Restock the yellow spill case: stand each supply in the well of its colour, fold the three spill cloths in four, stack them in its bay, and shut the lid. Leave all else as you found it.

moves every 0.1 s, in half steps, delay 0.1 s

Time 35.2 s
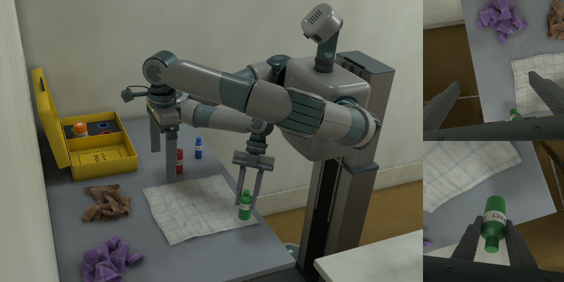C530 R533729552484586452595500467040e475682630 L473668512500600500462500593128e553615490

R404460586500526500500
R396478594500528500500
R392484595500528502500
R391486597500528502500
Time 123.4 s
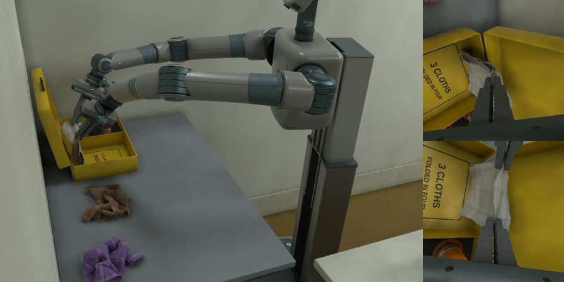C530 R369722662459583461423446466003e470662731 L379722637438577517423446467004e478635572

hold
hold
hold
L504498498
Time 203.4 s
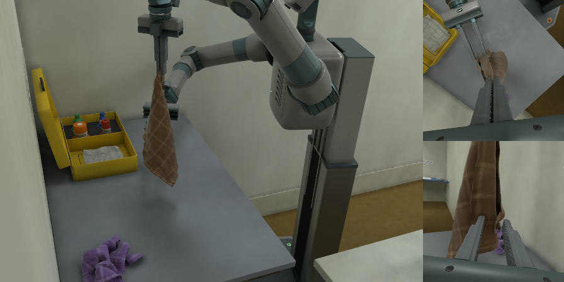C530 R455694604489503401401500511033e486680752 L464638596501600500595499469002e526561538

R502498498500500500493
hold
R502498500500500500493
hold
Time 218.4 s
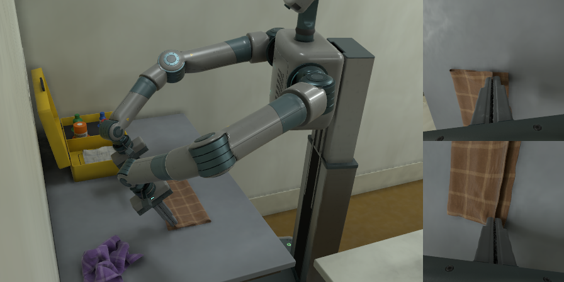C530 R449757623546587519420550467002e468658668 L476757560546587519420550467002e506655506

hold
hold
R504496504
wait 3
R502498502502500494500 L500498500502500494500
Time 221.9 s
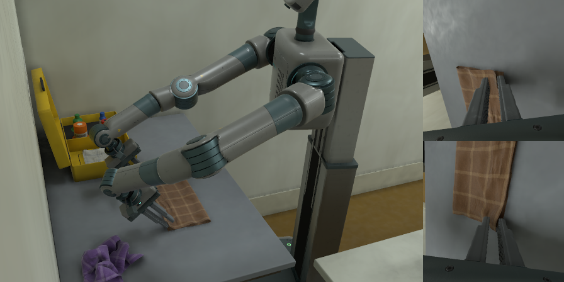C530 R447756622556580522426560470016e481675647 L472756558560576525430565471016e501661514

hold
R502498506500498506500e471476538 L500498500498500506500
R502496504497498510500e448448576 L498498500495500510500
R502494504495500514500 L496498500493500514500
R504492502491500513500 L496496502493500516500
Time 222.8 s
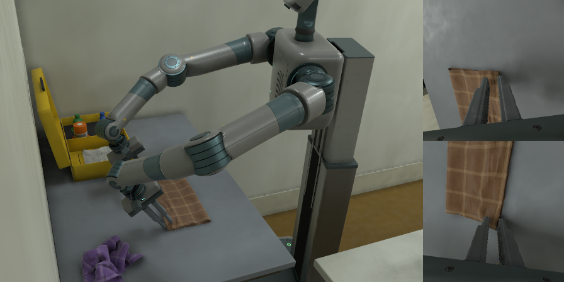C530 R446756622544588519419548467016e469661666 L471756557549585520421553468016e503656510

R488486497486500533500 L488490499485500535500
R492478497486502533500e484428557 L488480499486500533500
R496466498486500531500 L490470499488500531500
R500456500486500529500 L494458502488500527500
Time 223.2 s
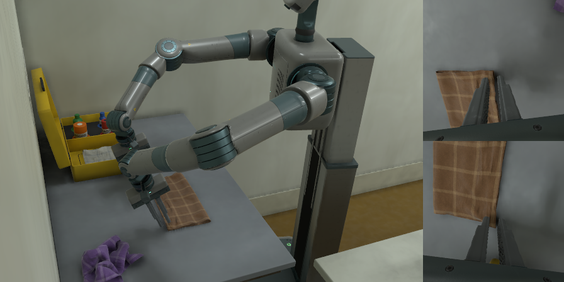C530 R443754621526596512411528464016e465649677 L468754557531594512413533464016e506649505

R504450500488500525500 L496448504490500525500
R506446502488500523500 L498442506490500523500
R506450502490500521500 L498448506493500520500
R506466502 L500466504
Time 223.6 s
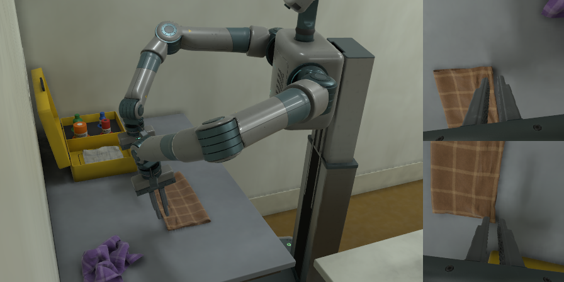C530 R444746621511599505408512462016e463636685 L467746557516598506409518463016e510641501

hold
L502494502
hold
hold
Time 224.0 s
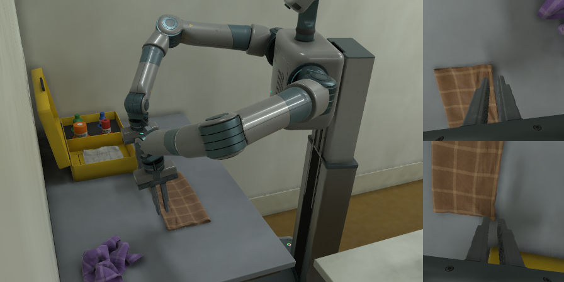C530 R444743621506600503408507462016e464630687 L467743557513599505408514462016e511638499

R516496503498510500540 L501496508502508502540
R530496504496518502500 L499496514506518504500
R544494503494530504500 L497496520508528505500
R554496504494536504500e501484520 L496496526512534505500
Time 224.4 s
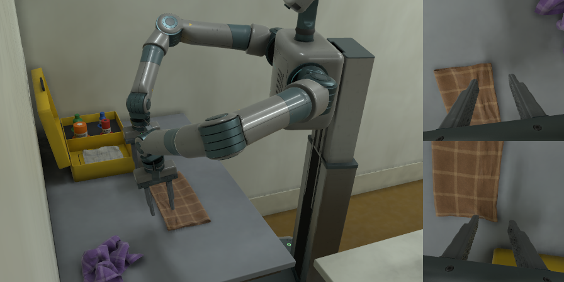C530 R446743621506600501406506467056e464629688 L467743558512599506406513468056e512638499

R558494502494540504500e500492528 L496496528512538505500
R560494502494540504500e500494528 L496494530514540507500
R560496502494540504500e501492520 L494494528514540507500
R560496502494542504500 L496494528514540507500
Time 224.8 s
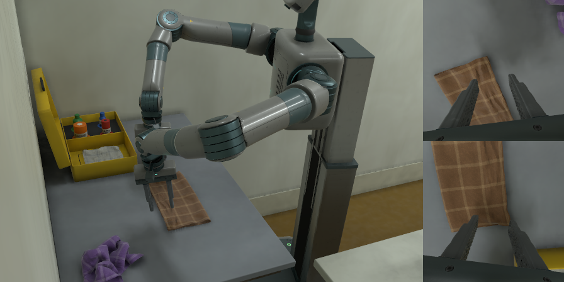C530 R455742621503600497401503489056e464626692 L466743562511599511401512490056e511639500

R560496502494542502500e501492516 L496494528514540507500
R560494502492542501500e498506522 L496496530514540507500
R558494502492542503500e498508522 L496496530514540507500
R556496502492542503500 L496496532512540507500
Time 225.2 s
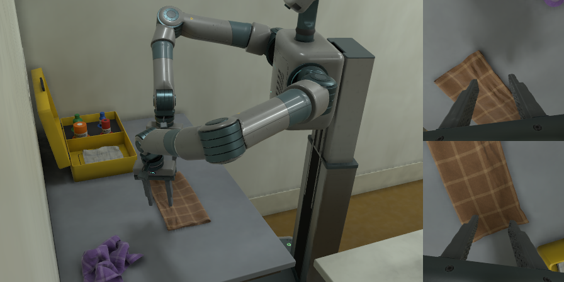C530 R465742621500600493401501513056e464624695 L465742567510598516401508513056e511641499

R552498498494542504500 L496496530512540507500
R549500494494542504500 L496498530514540507500
R547502489494542504500 L498500530514540505500e487512513
R545504487494542504500 L498502532512540503500
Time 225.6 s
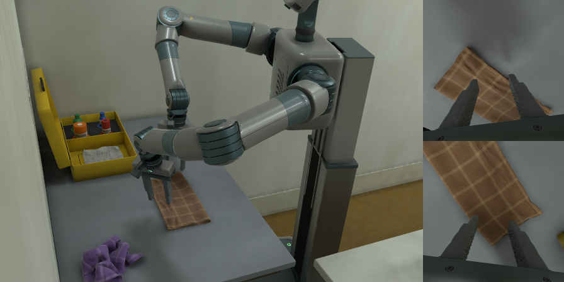C530 R473742620495599489407500536056e464624696 L464742571511597521407503536056e510643500

R543504483496542502500 L497502536510540499500
R539506481496542502500 L497504536506542496500
R538508475496542504500e499524460 L499506538506542494500
R536512471498542504500 L501510538506542494500
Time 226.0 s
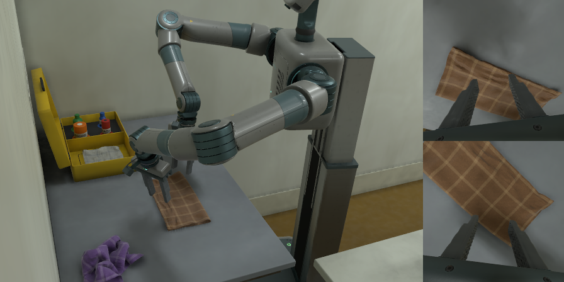C530 R480743617491599488418500557056e464627692 L463743577517596523418501557056e507645504

R533512466498542504500 L501512540506542494500
R529514464498542504500 L499512538506542494500
R527514464496542504500 L499512538504542494500
R525514464496542504500 L499512540504540494500
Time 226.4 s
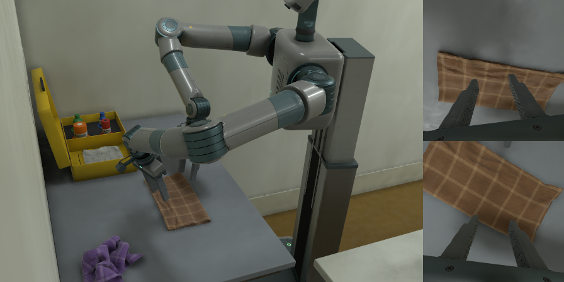C530 R485745611486599490434499575056e464632684 L463745583525594521434501575056e501648511

R527514464496542504500e506536450 L499512540504542494500
R525512464498540504500e508530446 L499512538504540494500
R522512470498534504500 L500510530504534494500
R518508477498526502500 L500506524504526496500
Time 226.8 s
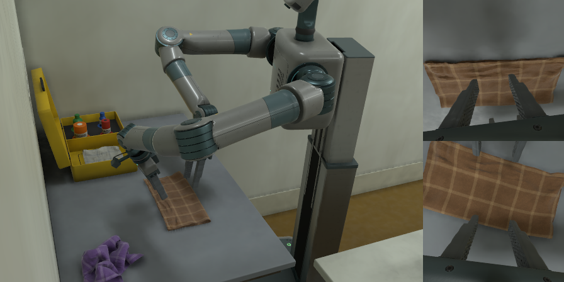C530 R489747605482598492454499589056e465638676 L462747589533593517454500589056e495652520

L501504514
R506500494
hold
hold
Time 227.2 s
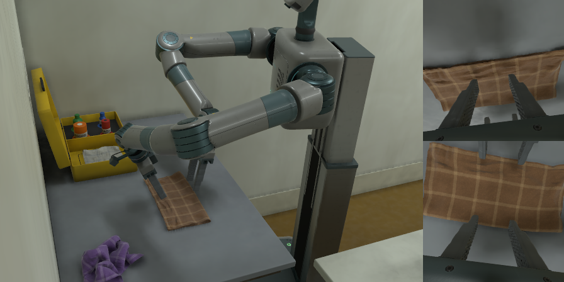C530 R490749603481598492462500592056e466641671 L462748591536592515462500592056e493654524

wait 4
R500500502
hold
hold
hold
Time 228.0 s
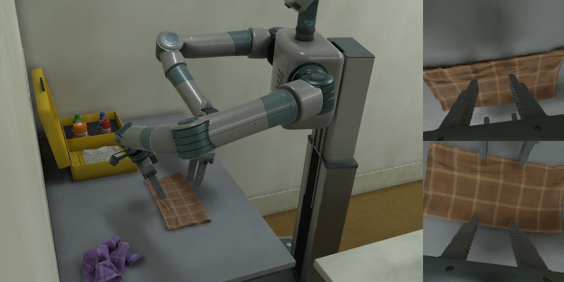C530 R490749602481598492462500592056e466641671 L462748591536592515462500592056e493654524

R500510502 L504510502
R500524500 L506522502
R498540498 L506538502
R496548498 L506546502
R494544498e502532494 L506544502
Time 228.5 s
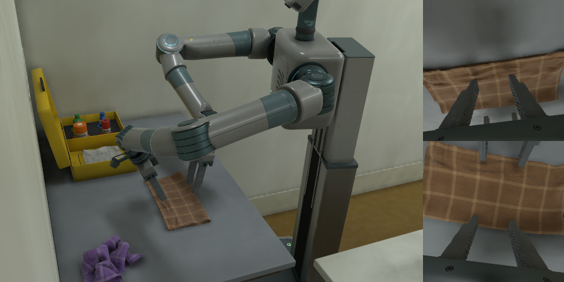C530 R490752602481598492462500592056e466644671 L463751591536592516461499592056e493655524

R496534500 L506534502
R498518500 L504518502
L504508502
hold
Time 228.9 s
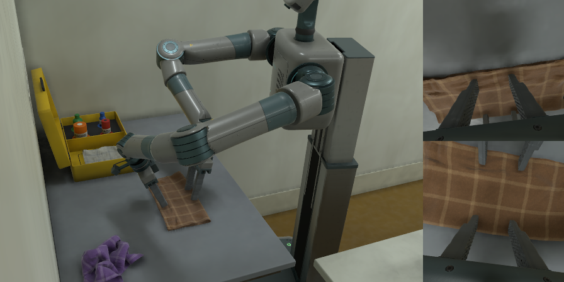C530 R489758602481598492462500592056e466648670 L463758591536592516462500592056e493660525

hold
hold
R502504500 L502502502
R502508500 L502506502e493500512
R502510500 L502508502e495502510
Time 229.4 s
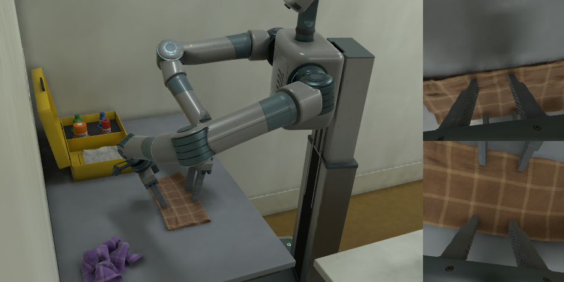C530 R489759602481598492462500592056e466649670 L463758591536592515462500592056e493660526

R502510500 L502508502
hold
hold
hold
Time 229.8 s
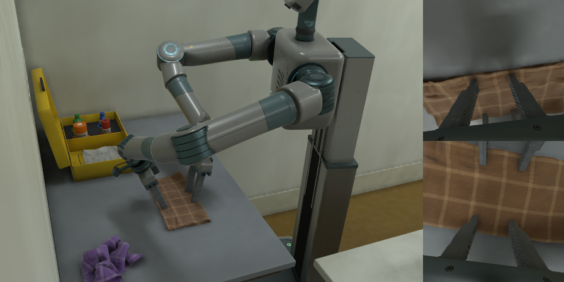C530 R489760601481598492462500592056e466650670 L463759591536592515462500592056e492660526

R502502502500500500493 L502504500500502500493
hold
L504504502500500500493
R502502502500500500493
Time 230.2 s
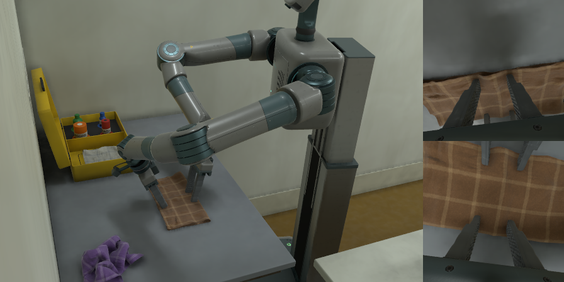C530 R489760601481598492462500592049e466650670 L463760591536592515462500593049e492660526

L504504502500500500493
R500502502500500500493
L502504500500500500493
R500502502500500500493
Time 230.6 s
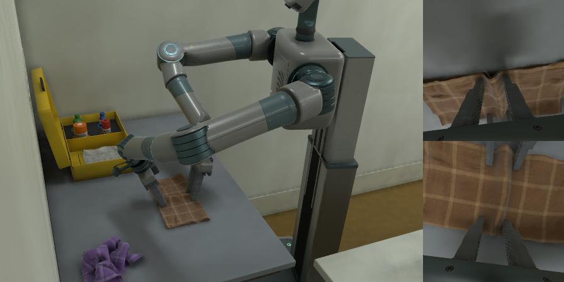C530 R489760601481598492462500592035e466650670 L463760591536592515462500593035e492660526

L502504502500500500493
R502502502500502500493
L504504502500500500493
R502502502500500502493
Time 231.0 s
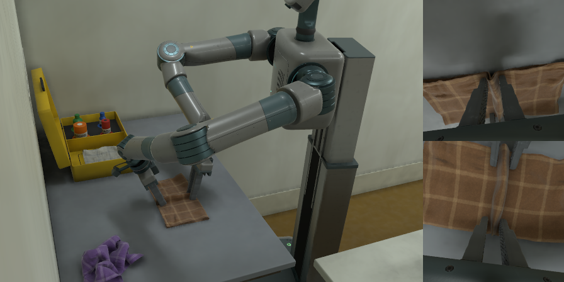C530 R489760601481598492462500592022e466650670 L463760591536592515462500593022e492660527

L504504500500500500494
R502502502500500500495
L504504502500500500497
R500502504500500500497
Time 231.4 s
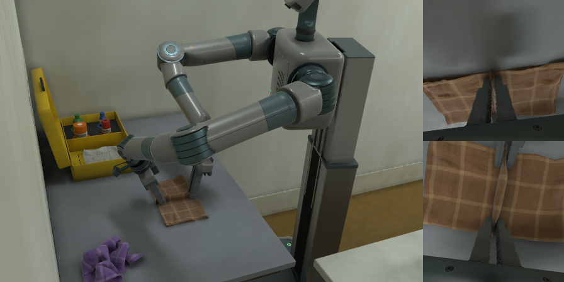C530 R489760601481598492462500592010e466650669 L463760591536592515462500593008e492660526

hold
R500502502500500500497
L504504502500500500497
L504504502500500500504
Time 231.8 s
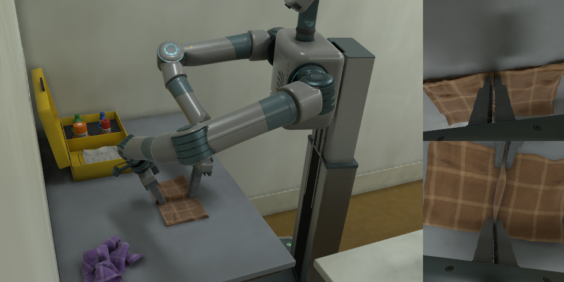C530 R489760601481598492462500592004e466650670 L463760591536592515462499593006e492660526

hold
hold
R502502502500500500504
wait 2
R502480502 L504482500
R502456502 L504458500
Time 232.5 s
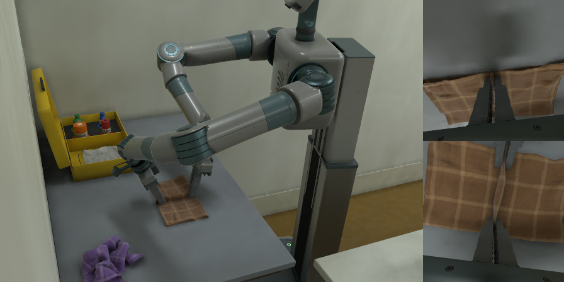C530 R489760601481598492462500593004e466650670 L463760591536592515462499593005e492660526

R500426502e495442508 L502426502
R502406502e495424510 L502404502e497470492
R502394502e497416510 L502392502e501440484
R502392502e501418514 L504392502e501434490
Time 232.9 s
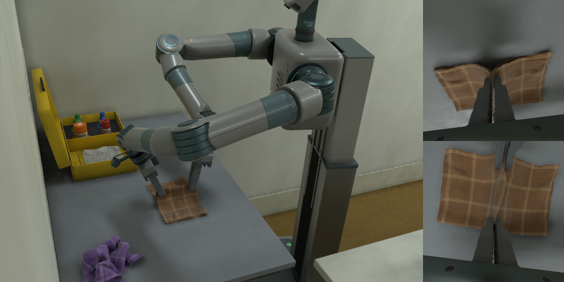C530 R489749601481598492462500593004e466643671 L463748591536592515462500593005e493655524

R500392504e503420518 L500390502
R499394508500498500500e504422522 L500394506500498500500
R493404516500492500500 L495404510500492500500
R490418523500484500500 L495418512500486500500
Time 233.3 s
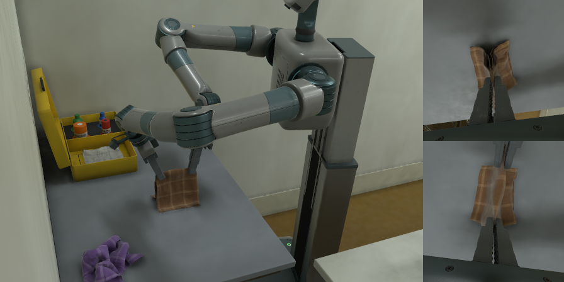C530 R489731602481598492462500592004e466629673 L463731591535592515462499592005e493644521

R484438531500476500500 L495438510500474498500
R481456535500468500500 L496454506500466498500
R479466537500462500500 L498466504500460498500
R477472536500460500500 L500472504500460500500
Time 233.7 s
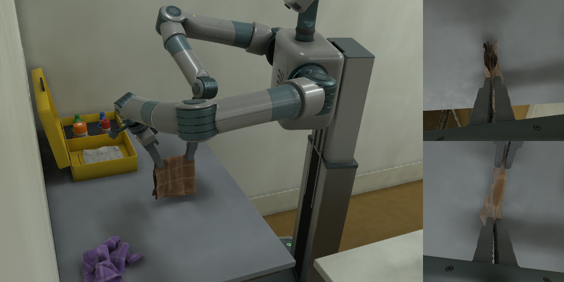C530 R486721606482598490449500586004e466620682 L462721593533592520449500586005e495637519

R475472538500458500500e501478570 L499472508500460500500
R473474540500460500500e503476570 L497472510500460500500
R473474540500460500500 L497474512500458500500
R471474540500460500500 L499474514500458500500
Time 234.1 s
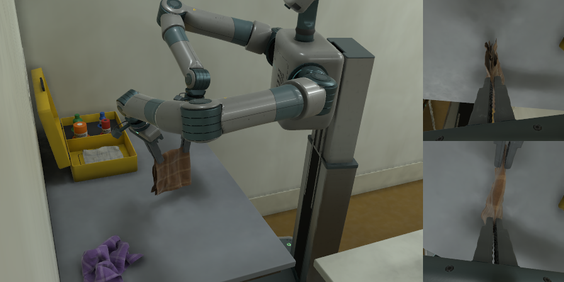C530 R481717612485598486430500572004e466616693 L461716594528592527430500572005e498635514

R469476538500458500500 L501476514500458500500
R467474538500458500500 L501474516500460500500e513476487
R467474538500458500500 L501474516500460500500
R467474536500458500500 L501474516500458500500
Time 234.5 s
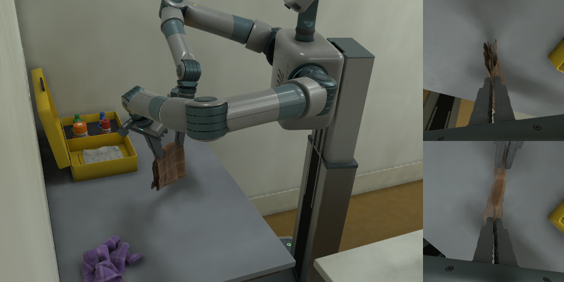C530 R476713618489598483415500553004e467613705 L461713596521592533415500553005e501632511

R465476536500460500500 L501474518500458500500
R463478533500460500500 L501476520500458500500
R461478533500460500500e508506555 L499478520500460500500
R461478533500458500500e508506551 L496478522500460500500
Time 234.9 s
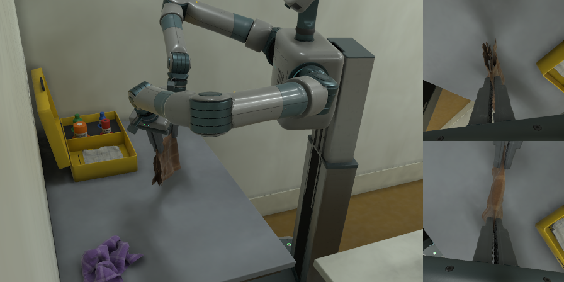C530 R470709624493598481405500533004e468613715 L461709598512592537405500532005e504627509

R459478533500458502500e509506547 L496478524502460500500
R457480533500458502500e507512543 L496478528502458500500
R457480533500458502500e507512539 L496480530500458500500
R453482533500460500500 L494480532500460500500
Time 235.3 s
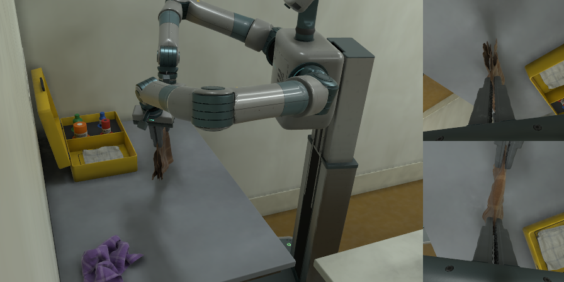C530 R463706629498598480400500509004e470613723 L460705602503592539400500509005e505623508

R447480538500462504500 L483480539500462504500
R441480544497466508500 L473478546500466506500
R432482553497472512500 L456480555497474512500e468462556
R423484563497480516500 L443482564495480516500
